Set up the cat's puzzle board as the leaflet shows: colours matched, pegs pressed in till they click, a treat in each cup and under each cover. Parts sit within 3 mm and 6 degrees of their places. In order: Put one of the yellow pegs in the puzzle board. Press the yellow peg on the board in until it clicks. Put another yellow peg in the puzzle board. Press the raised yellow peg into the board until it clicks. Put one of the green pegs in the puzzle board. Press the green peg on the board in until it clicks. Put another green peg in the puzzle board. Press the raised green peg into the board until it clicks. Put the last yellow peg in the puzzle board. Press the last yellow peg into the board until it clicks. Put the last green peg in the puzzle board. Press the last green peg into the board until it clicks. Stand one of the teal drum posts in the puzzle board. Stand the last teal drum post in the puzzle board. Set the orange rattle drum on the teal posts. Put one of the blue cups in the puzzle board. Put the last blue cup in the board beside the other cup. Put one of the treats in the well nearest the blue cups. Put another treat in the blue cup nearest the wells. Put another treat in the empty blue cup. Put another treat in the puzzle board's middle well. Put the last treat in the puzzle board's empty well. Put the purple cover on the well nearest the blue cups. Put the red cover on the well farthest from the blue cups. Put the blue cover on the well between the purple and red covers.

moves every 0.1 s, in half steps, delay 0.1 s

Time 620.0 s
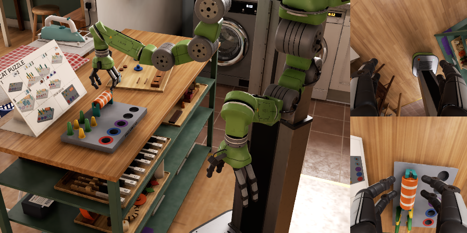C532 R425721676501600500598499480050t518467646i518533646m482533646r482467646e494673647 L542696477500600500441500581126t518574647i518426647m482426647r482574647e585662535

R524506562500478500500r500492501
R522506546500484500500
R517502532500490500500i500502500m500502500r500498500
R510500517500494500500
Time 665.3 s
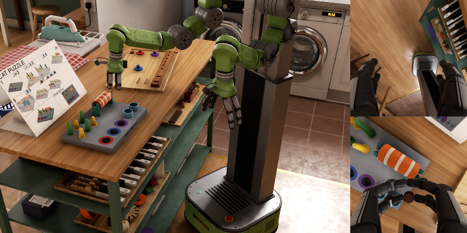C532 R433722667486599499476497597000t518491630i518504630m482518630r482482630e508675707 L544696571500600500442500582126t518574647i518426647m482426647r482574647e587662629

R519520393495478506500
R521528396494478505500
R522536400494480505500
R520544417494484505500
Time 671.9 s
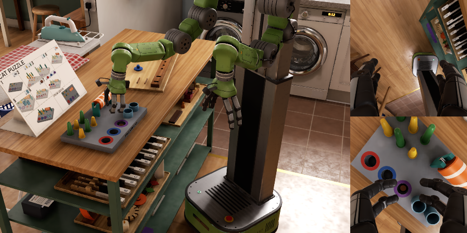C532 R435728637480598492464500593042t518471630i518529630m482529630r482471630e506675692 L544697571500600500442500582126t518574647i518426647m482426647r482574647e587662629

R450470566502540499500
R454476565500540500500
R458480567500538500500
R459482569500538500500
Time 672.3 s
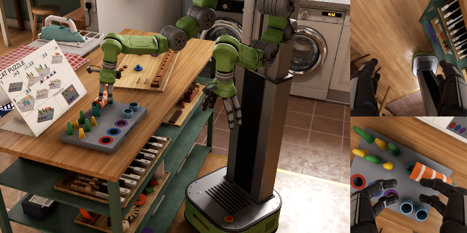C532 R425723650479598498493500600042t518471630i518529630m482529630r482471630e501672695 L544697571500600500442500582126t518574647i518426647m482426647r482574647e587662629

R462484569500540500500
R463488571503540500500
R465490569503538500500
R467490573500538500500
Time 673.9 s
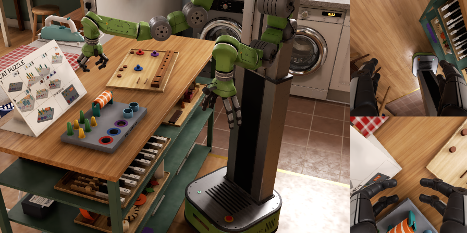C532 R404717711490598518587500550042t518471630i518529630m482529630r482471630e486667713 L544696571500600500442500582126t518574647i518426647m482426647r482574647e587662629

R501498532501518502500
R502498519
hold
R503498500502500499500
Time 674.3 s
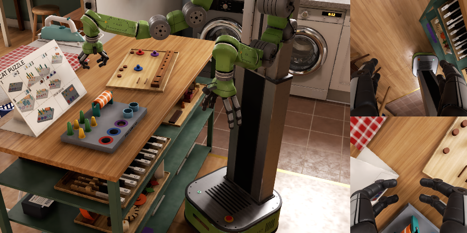C532 R404717717491598519592501540042t518471630i518529630m482529630r482471630e485667716 L544696571500600500442500582126t518574647i518426647m482426647r482574647e587662629

hold
R502498499500500500500
hold
R503506500e497508500 L503506500e499508498
R503520500e497522500 L503522500e499524498
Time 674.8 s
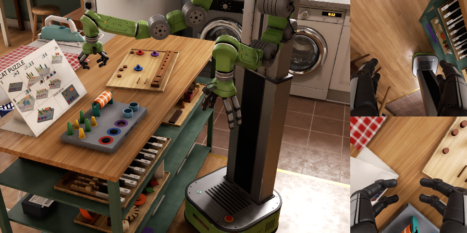C532 R404717716492598519592500540042t518471630i518529630m482529630r482471630e485667716 L544696571500600500442500582126t518574647i518426647m482426647r482574647e587662629

R503538500e497538500 L503538500e499540498
R503546500e497544500 L501546502e499546498
R503546500e499546498 L501546502e499546498
R501534502e497540500 L503538500e499538498
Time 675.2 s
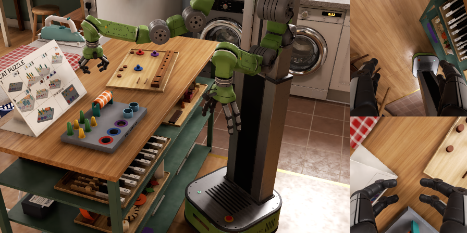C532 R404726716492598519592500540042t518471630i518529630m482529630r482471630e485676716 L544705571500600500442500582126t518574647i518426647m482426647r482574647e587671629

R503518500e497524500 L503522500e499524498
R503504500
hold
hold
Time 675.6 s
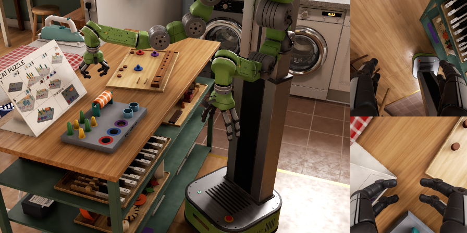C532 R404730716492598519592500540042t518471630i518529630m482529630r482471630e485679716 L544709571500600500442500582126t518574647i518426647m482426647r482574647e587674629

hold
R502498503500502500500
R502494513500508500500
R506492528500514500500
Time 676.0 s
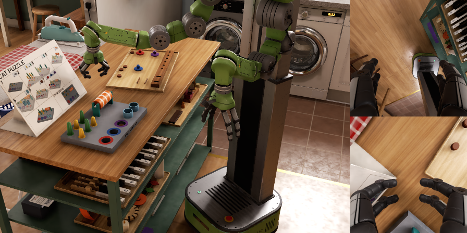C532 R404729718492598520593500538042t518471630i518529630m482529630r482471630e485679716 L544709571500600500442500582126t518574647i518426647m482426647r482574647e587674629

R510494543500522500500
R511500554500528500500
R514504565500534500500
R518506569500538500500
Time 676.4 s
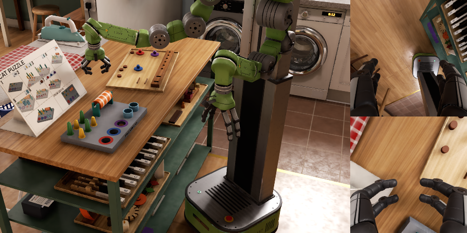C532 R405729726495598520597500522042t518471630i518529630m482529630r482471630e485679719 L544709571500600500442500582126t518574647i518426647m482426647r482574647e587674629

R519506568500538500500
R521508567500538500500
R524508567500540500500
R525508566500540500500
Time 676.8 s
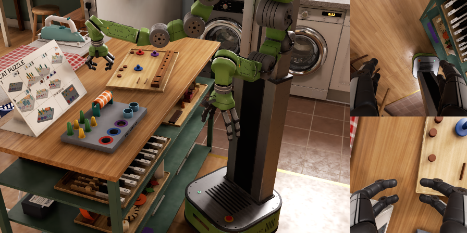C532 R410731743502598520600500490042t518471630i518529630m482529630r482471630e485681727 L544709571500600500442500582126t518574647i518426647m482426647r482574647e587674629

R526508563502538499500
R527510562502538499500
R530510560500538500500
R532512559500540500500
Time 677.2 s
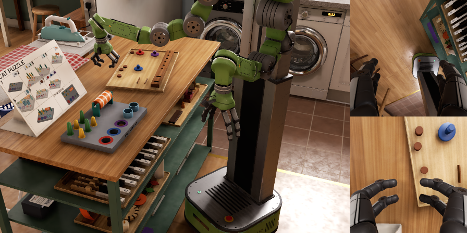C532 R415733754507598519594500466042t518471630i518529630m482529630r482471630e486681731 L544709571500600500442500582126t518574647i518426647m482426647r482574647e587674629

R534510557500538500500
R532510556500538500500
R534510555502538499500
R536510553502540499500
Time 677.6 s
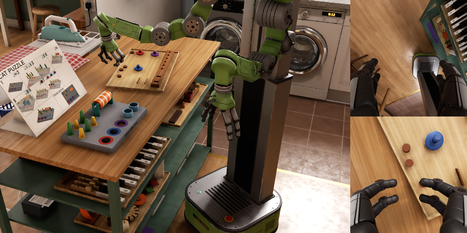C532 R421736766512598516581500441042t518471630i518529630m482529630r482471630e488683737 L544709571500600500442500582126t518574647i518426647m482426647r482574647e587674629

R536512551500540500500
R537514549501538502500
R537514549501538502500
R538514547500538500500
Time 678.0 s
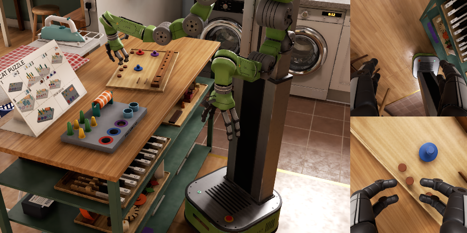C532 R430740778517598512558500418042t518471630i518529630m482529630r482471630e491685744 L544709571500600500442500582126t518574647i518426647m482426647r482574647e587674629

R535512539500534500500
R530512533502530499500
R525514526502524499500
R521512521500518500500
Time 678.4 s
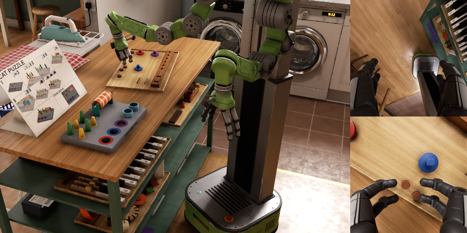C532 R435742785519598508540500408042t518471630i518529630m482529630r482471630e493686747 L544709571500600500442500582126t518574647i518426647m482426647r482574647e587674629

R515510514500512500500
R510508507500508500500
hold
R506500501
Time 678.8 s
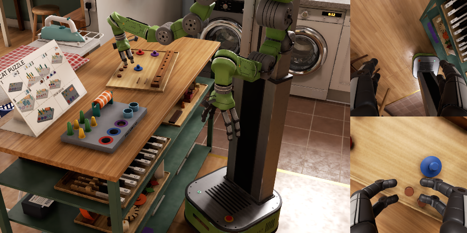C532 R438745788520598506532500405042t518471630i518529630m482529630r482471630e494687748 L544709571500600500442500582126t518574647i518426647m482426647r482574647e587674629

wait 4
R502498499
R503498498
hold
hold
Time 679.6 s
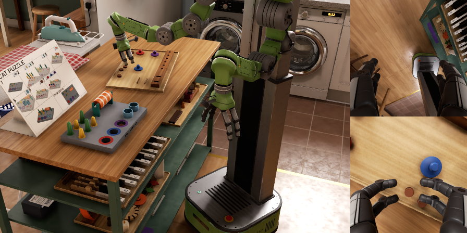C532 R438745788520598507532500405042t518471630i518529630m482529630r482471630e494687748 L544709571500600500442500582126t518574647i518426647m482426647r482574647e587674629

hold
R503504498t500505500i500495500m500495500r500505500
R503512498
R503520498r500505500
R503522500t500502500i500495500m500495500r500505500
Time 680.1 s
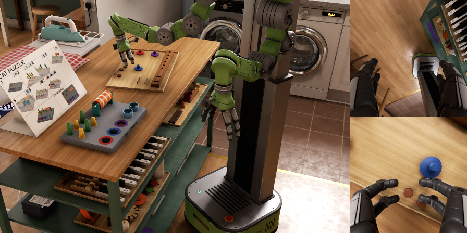C532 R438747787520598506532500405034t518475631i518525630m482525630r482475630e495688748 L544709571500600500442500582126t518574647i518426647m482426647r482574647e587674629

R503518500t500502500i500496500m500495500r500505500
R503512500i500496500r500505500
R503506500t500503500i500496500m500495500r500505500
Rt500503500i500496500m500495500r500505500
